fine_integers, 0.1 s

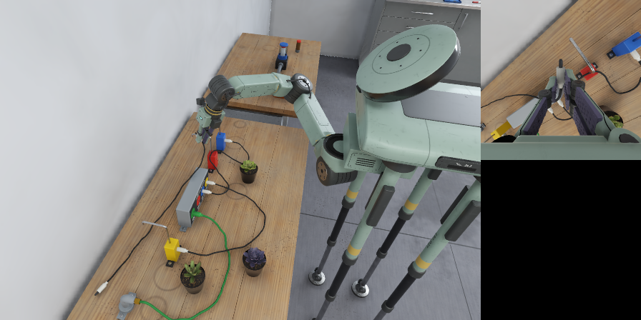R 736 -39 201, 35 -3 -94, -59 -79 -20, 12. Base. Camera 395 865 975, 15 -72 -68, -97 -22 2
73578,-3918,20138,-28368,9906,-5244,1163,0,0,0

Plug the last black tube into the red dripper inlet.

68800,-4740,19942,-29386,7658,-5100,26,8,-3,-2
